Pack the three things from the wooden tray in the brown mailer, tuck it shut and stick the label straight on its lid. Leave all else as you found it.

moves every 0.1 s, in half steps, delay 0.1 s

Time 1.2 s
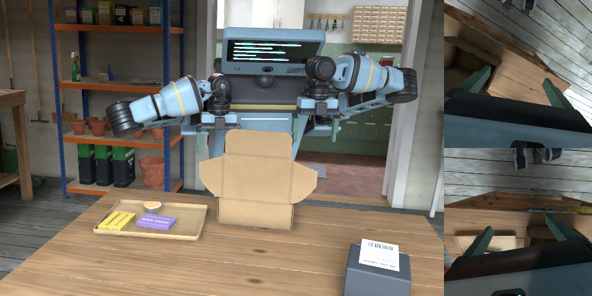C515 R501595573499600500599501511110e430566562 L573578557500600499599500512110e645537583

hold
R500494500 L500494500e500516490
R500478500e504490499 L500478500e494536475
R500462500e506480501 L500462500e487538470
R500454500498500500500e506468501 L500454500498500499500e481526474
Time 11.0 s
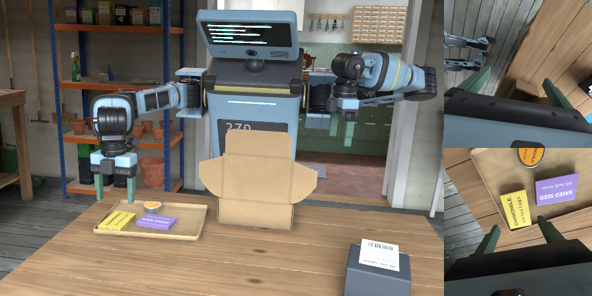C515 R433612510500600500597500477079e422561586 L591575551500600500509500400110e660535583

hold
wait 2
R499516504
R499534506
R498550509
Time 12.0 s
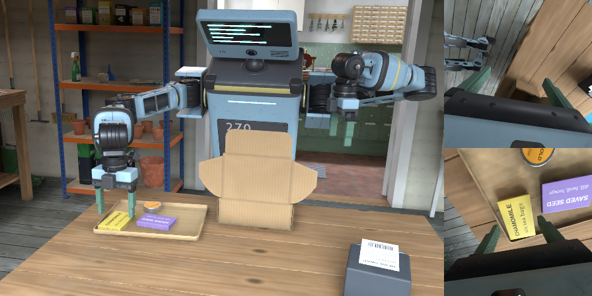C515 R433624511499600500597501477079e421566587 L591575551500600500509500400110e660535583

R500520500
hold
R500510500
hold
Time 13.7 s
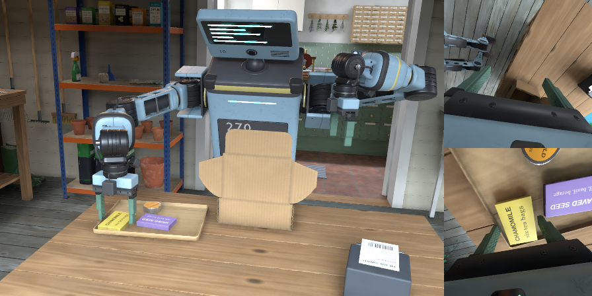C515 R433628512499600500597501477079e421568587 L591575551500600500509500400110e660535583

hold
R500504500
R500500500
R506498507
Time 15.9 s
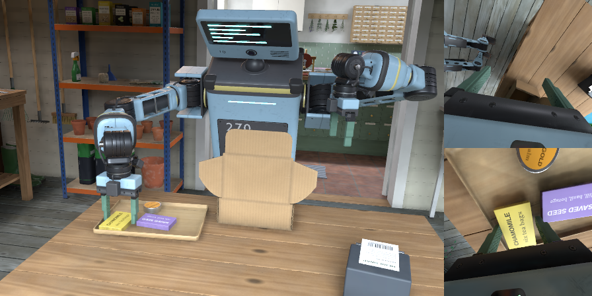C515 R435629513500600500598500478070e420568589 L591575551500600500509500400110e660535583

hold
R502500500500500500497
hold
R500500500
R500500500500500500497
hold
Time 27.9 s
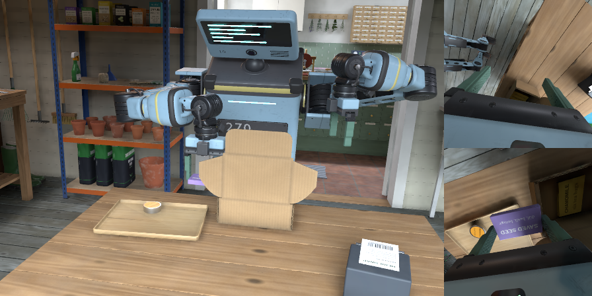C515 R495606537499600500598500478093e430560581 L591575551500600500509500400110e660535583

R606494487500498500500
R607496483500496500500
R602498480500496498500
R581504479500496498500
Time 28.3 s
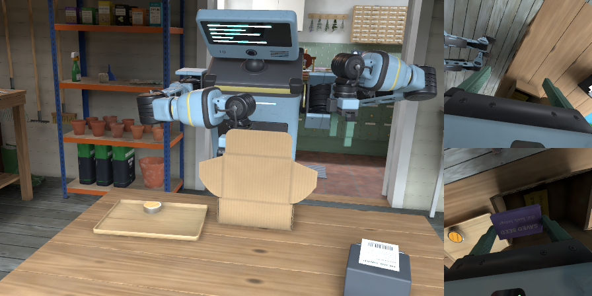C515 R518605534499600501598501480093e450559572 L591575551500600501509500400110e660535583

R557506480498496499500e559494490
R532506486498496500500
R515502492
hold
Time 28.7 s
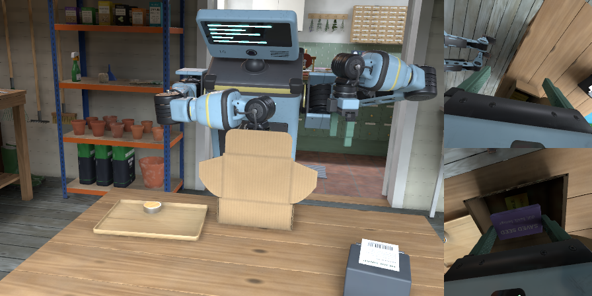C515 R529606530499600500599501483093e464558570 L591575551500600500509500400110e660535583

hold
hold
R503520493
R504542491
R503558493
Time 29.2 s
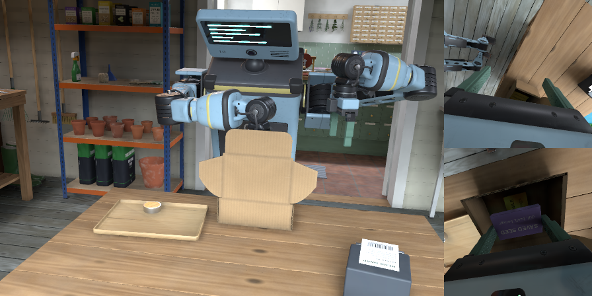C515 R530608529499600500599501483093e465559570 L591575551500600500509500400110e660535583

R501562496500500498500
R502556500
R500540500
R500528500
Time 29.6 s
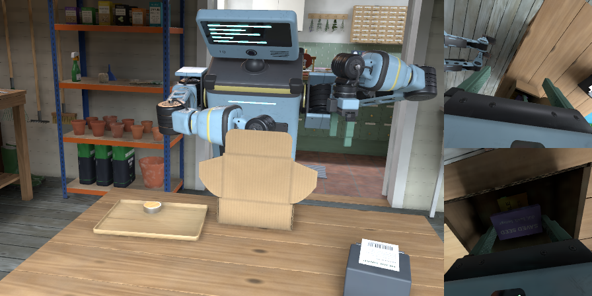C515 R530620528500600500599500483093e465566570 L591575551500600501509501400110e660535583

R500522500
R500512500
hold
hold
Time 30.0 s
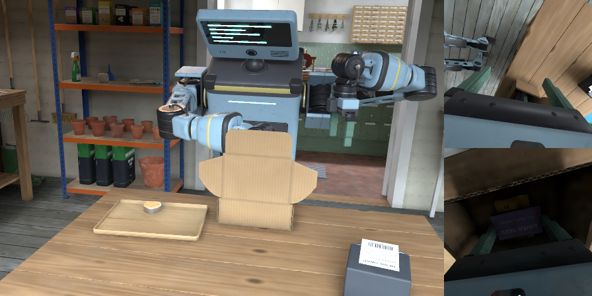C515 R530625528500600500599500483093e466569571 L591575551500600500509500400110e660535583

R500500500500500500517
hold
hold
hold
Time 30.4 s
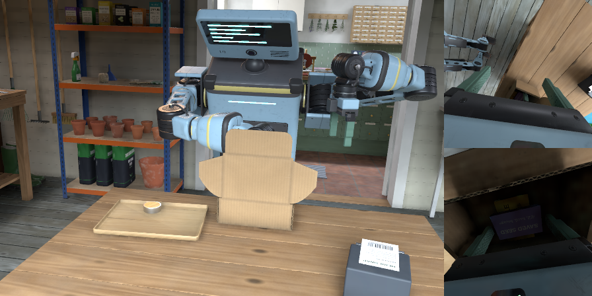C515 R530625528500600500599500483110e466569571 L591575551500600500509500400110e660535583

R498486500e498486499
R496460501e495472497
R486434503e485462497
R470420511e467458500
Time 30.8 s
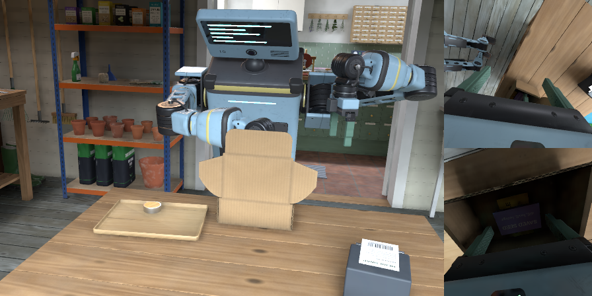C515 R529619529500600500599500483110e465566570 L591575551500600500509500400110e660535583

R446420517
R427438521
R411458523
R403478523502500501500
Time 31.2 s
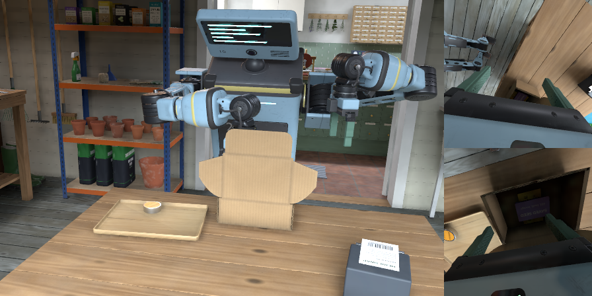C515 R517604532500600499599500483110e454558572 L591575551500600501509501400110e660535583

R399494518
R398510514e414504537
R397520508e416506543
R398524504
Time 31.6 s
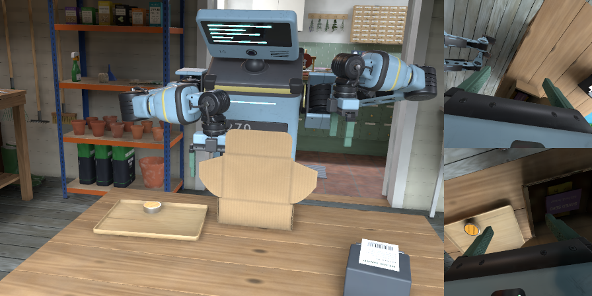C515 R495604536500600500599500483110e434559578 L591575551500600501509501400110e660535583

R399524499
R400524495
R400524495
R400524493e447504547
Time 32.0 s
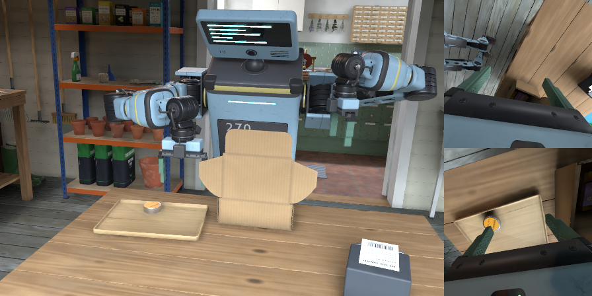C515 R473609536500600501599500483110e419561588 L591575551500600500509500400110e660535583

R410520493498500500500
R429516494
R454510497
R477506497
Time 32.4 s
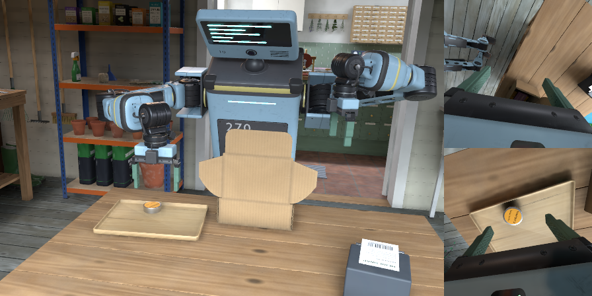C515 R455613536500600500599500483110e410563597 L591575551500600500509500400110e660535583

R491502498
hold
hold
R498510500500500500460
R496522501
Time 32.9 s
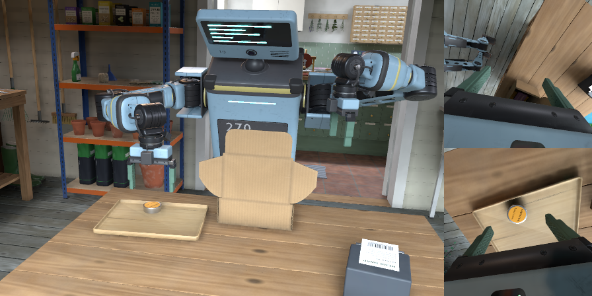C515 R453614535500600500599500483110e409563598 L591575551500600501509501400110e660535583

R493534504
R492540502
R496538501
R498532500
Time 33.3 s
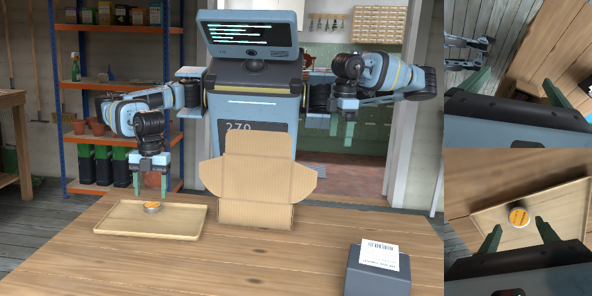C515 R452620536500600500599500483070e409566599 L591575551500600500509500400110e660535583

R500526500
R500522500
R500518500
R500516500
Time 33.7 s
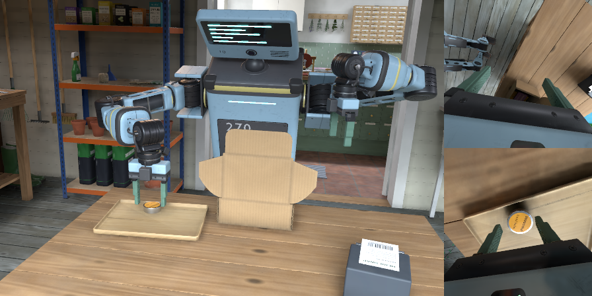C515 R451626536500600500599500483070e409569600 L591575551500600500509500400110e660535583

hold
hold
hold
hold
R500500500500500500496
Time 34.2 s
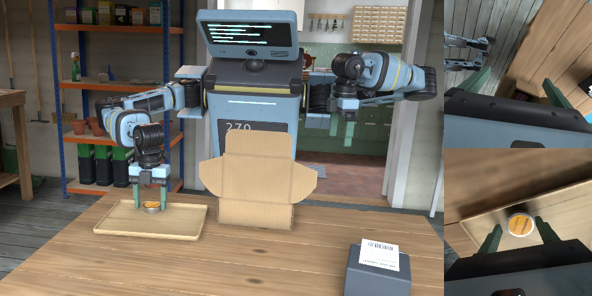C515 R451628536500600500599500483070e409570600 L591575551500600500509500400110e660535583

hold
R500500500500500500496
hold
R500500500500500500496
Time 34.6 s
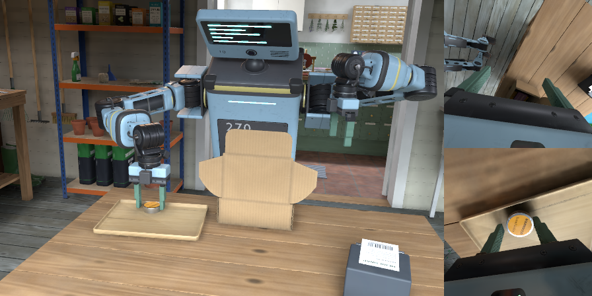C515 R451628536500600500599500483062e409570600 L591575551500600500509500400110e660535583

hold
R500500500500500500496
hold
R500500500500500500496
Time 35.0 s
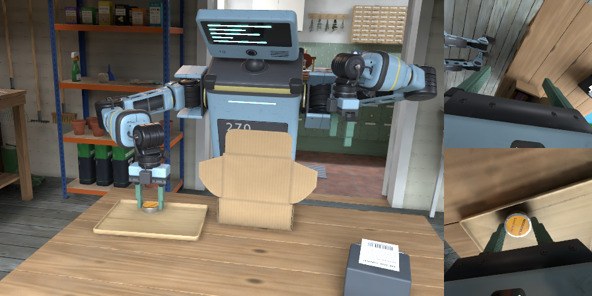C515 R451628536500600500599500483054e409570600 L591575551500600501509500400110e660535583

hold
R502496500
R511474502500500500496e501482496
R525450502
R552438504
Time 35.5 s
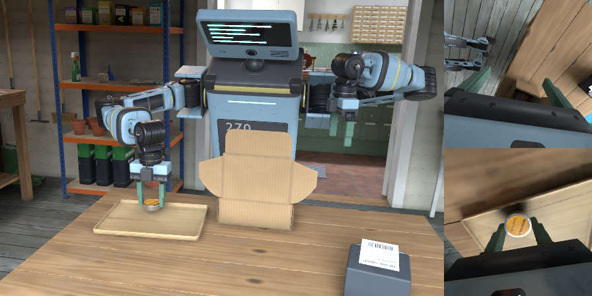C515 R453624536500600500599500483052e409568599 L591575551500600500509500400110e660535583

R580438508
R596446508
R603456509
R607464508e560480449
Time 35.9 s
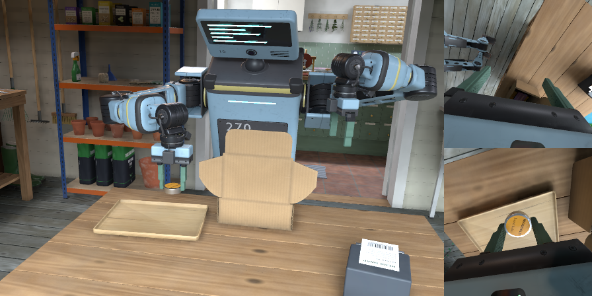C515 R471612537500600500599500483052e415564592 L591575551500600501509501400110e660535583

R609468507e566478449
R610472505e571482452
R609476499500500500500
R606484487
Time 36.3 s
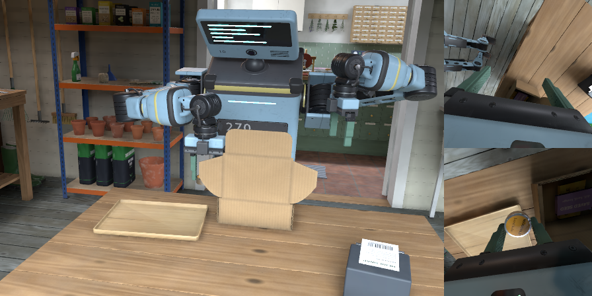C515 R494605538499600500599500483052e429560581 L591575551500600500509500400110e660535583

R607494475
R608504468
R604510471498500500500
R585510478e588494481
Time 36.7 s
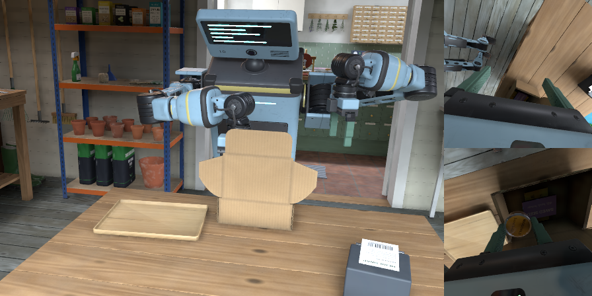C515 R518604532499600500599501483052e450559572 L591575551500600501509501400110e660535583

R565506487
R537502493
R516500496
R503500497500500500500
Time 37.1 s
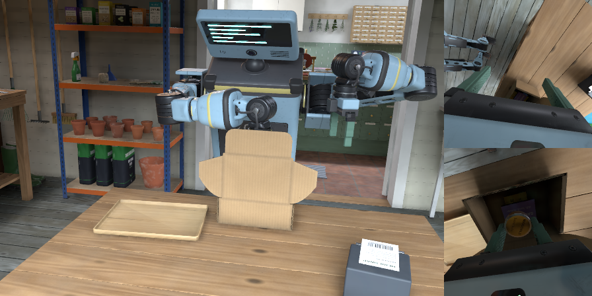C515 R530606530499600499599501483052e465558570 L591575551500600500509500400110e660535583

hold
hold
hold
R500516498
R500534498502500500500
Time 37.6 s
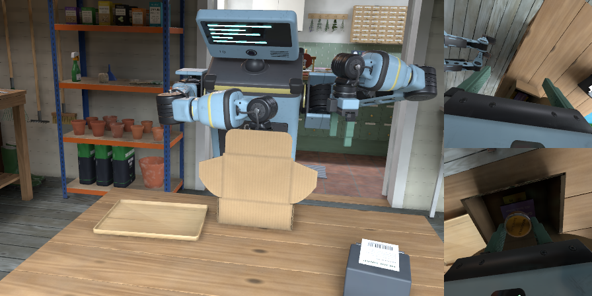C515 R530606529499600500599501483052e465558570 L591575551500600500509500400110e660535583

R500550498
R500554498
R500546500
R500532500
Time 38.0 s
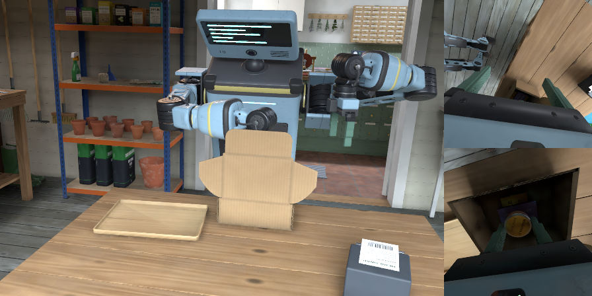C515 R530615529499600501599501483052e466563570 L591575551500600501509501400110e660535583

R500522500
R500518500
hold
hold
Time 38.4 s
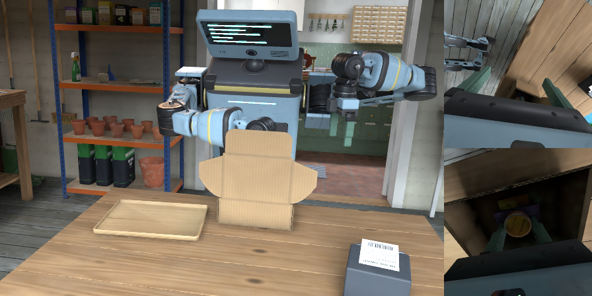C515 R530621529499600500599501483052e466567570 L591575551500600500509500400110e660535583

hold
R500500500500500500518 L500500500500500500460
L500500500500500500460
L500500500500500500460
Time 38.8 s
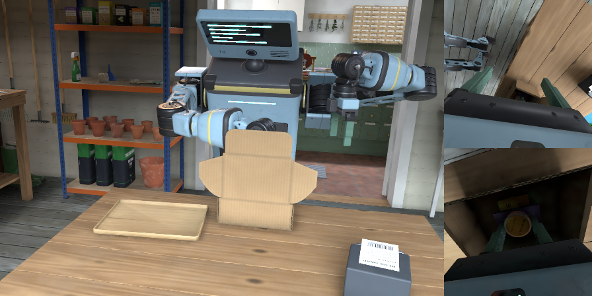C515 R530621529499600500599501483060e466567570 L591575551500600500509500400096e660535583

L500500500500500500460
L500500500500500500460
L500500500500500500470
hold
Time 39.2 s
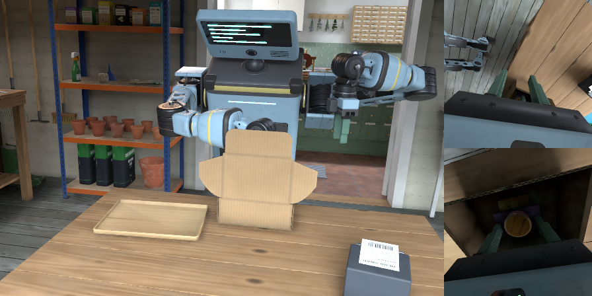C515 R530621529499600500599501483070e466567570 L591575551500600500509500400038e660535583

hold
R499486502500498500500e496486499 L496500493500502500500
R497460503500496500500e495470497 L487502478500504500500
R488434511500484500500 L477504464500506500500
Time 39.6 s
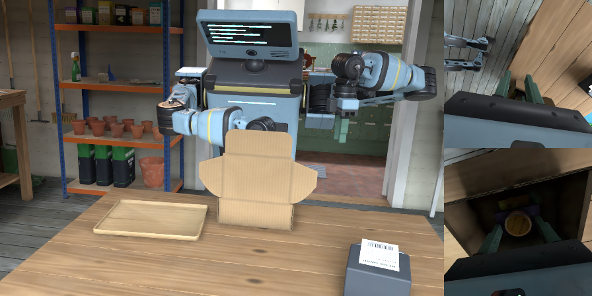C515 R530619529499600500599501484070e465566570 L590575550500600500508500400030e660535583

R477420524500468500500 L470504452500508500500
R464424531500454500500 L465504447500510500500
R454436531500448500500 L462504445498510500500
R444444525500446502500 L464504443498510500500e459492465
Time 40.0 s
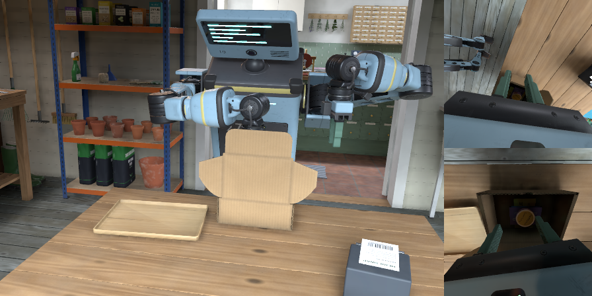C515 R524603534499600500599501510070e459558571 L583576539500600501502501400030e653534576

R434444518502446501500 L466504442498510500500e455490465
R426446509502446501500 L464504445498510500500e455492467
R422448500500444500500e438462523 L464504445500510500500e453496468
R422450492500444500500e442452526 L464504443500510500500e451498468
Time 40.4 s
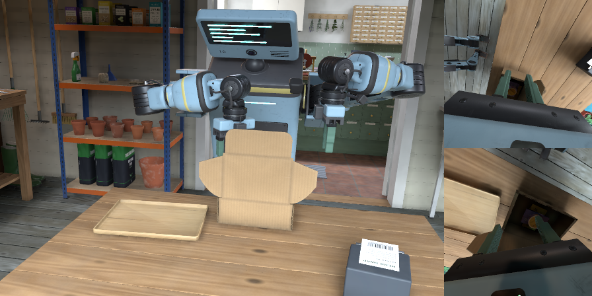C515 R510591538499600500587501549070e446553574 L575577527500600500494500400030e643532568

R426454483500446502500e456464523 L464504445498510500500
R438460472500446502500e471472517 L464504445498510500500
R450470462500444500500e484470512 L466506444498510500500
R466478453500444500500e505476503 L469504448498510500500
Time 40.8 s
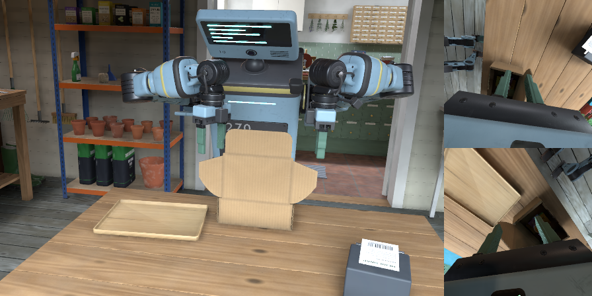C515 R494582533499600500560500580070e436544579 L567578515500600501486501401030e632532561

R483484444500446502500e525486492 L473502457498508500500
R498496447500452502500 L483506473
R504496456498460500500 L493498487
R506502472498474500500
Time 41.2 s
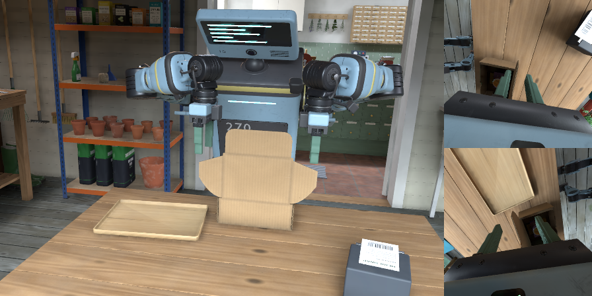C515 R491579522499600501526500597070e440541578 L562579507500600500482500402030e623532557

R503502487498486500500
R501500494
hold
hold
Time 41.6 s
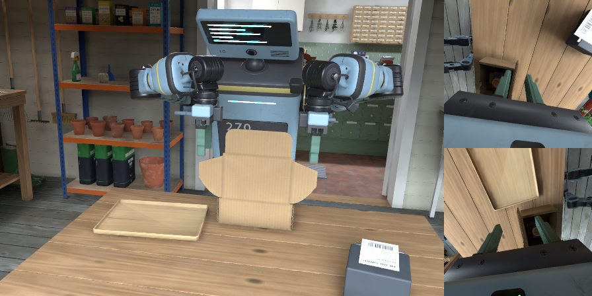C515 R492579519499600500517500599070e443541576 L562579507500600500482500402030e622532557

hold
R499514502500498500460 L500514502500500500496
R499530502498496499460 L499530504
R499538502500498498460 L499538502
R498536500500500500500 L500536500
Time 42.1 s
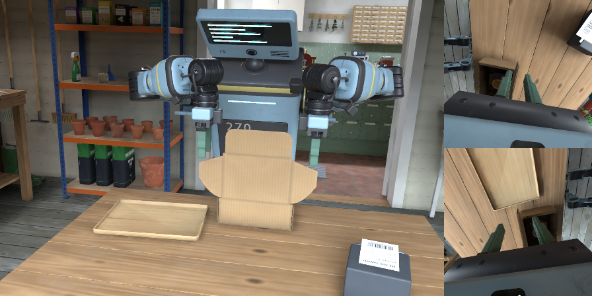C515 R492582520499600499515501599052e442543576 L562582508500600500482500402026e623534557

R500530500 L500530500
R500522502 L500522502
R500512502 L500510500
hold
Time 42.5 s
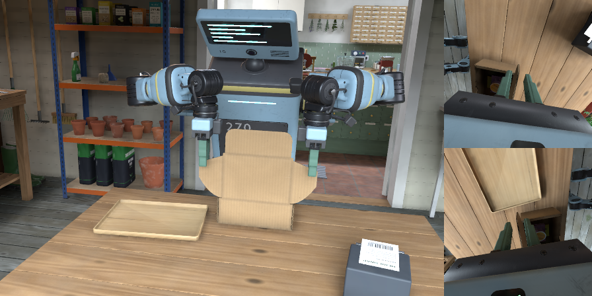C515 R491589520499600499515501599026e441547576 L562588508500600500482500402026e624537556

L500500500
hold
R500500500500500500474 L500500500500500502474
L500500500
L500500500500500500500
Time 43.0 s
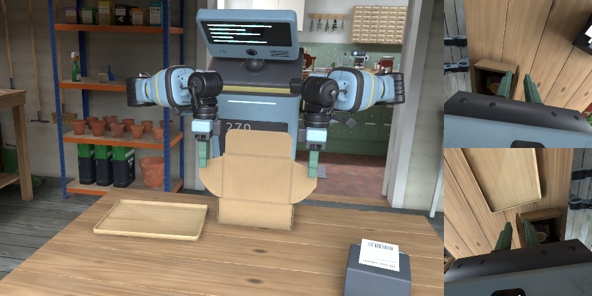C515 R491589520499600499515501599019e440547576 L562588508499600500482500402022e624537556

hold
R500500500500502500500 L500500502500498500500
R501500506500512500500 L501500506500488500500
R503502512500522500500e493494504 L500500510500476500500
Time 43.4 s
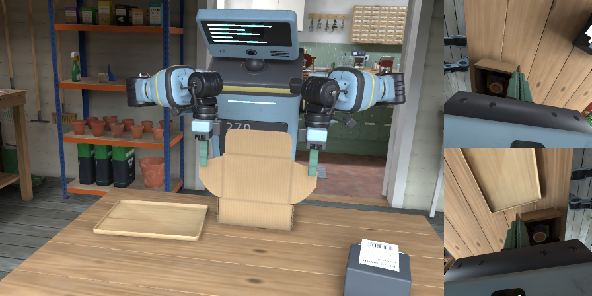C515 R491589520499600499516501599002e441547576 L562588508499600499483499402002e625538556

R504502518500534500500 L500500516500466500500e510488508
R507502519500542498500 L499500521500458500500
R508502519500546498500 L497500521502454500500
R510502518500546500500 L494500520502452500500
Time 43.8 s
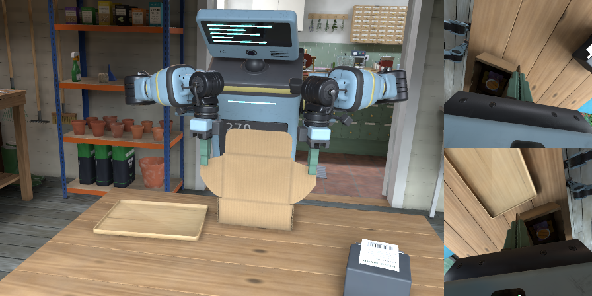C515 R492589523499600499539501592002e439546577 L562588511499600498506498400002e627536558

R512502518500546500500 L494500520502454500500
R514502517500546500500 L492500520502454500500
R516502515501548498500 L490500519502454500500e497486503
R516502515501548498500 L488500519502454500500
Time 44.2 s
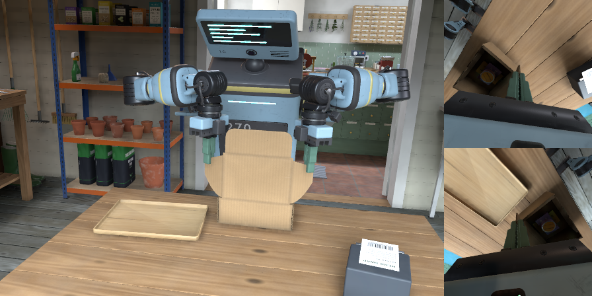C515 R495589527499600499568502574002e438546578 L561588515498600498540499408002e628535559

R517502512500546500500e506492499 L486500518502452500500
R519502510500546500500e508492498 L485502516502452501500
R518502508500546500500e508494498 L485500514504454501500
R518502508500546498500 L483500514504454499500
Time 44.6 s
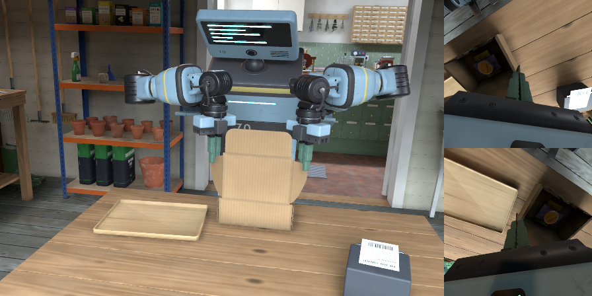C515 R498589530499600499589501545002e439545577 L559589519499600497570499428002e628532559

R520504506500546498500 L482500512502454500500
R522504505500546498500 L482502512502454501500
R522506505496546499500 L482504512499454502500
R520508508490544500500 L483504514495456503500
